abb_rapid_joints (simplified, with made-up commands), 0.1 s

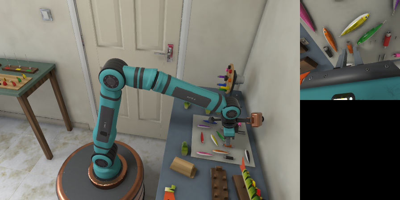R joints -5 7 101 -1 61 5, 754 61 47, 17 0 -99, -2 100 0, 20. Base. Camera 518 -733 875, -18 77 -61, 97 22 0
MoveAbsJ [-5.3,7.3,101.4,-0.9,61.2,4.6], v10, fine, tool0;
g_MoveTo 20.2;
Set_base [0.0,0.0,0.0];

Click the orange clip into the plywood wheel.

MoveAbsJ [-5.3,7.7,102.6,-0.9,59.7,4.4], v80, fine, tool0;
g_MoveTo 18.9;
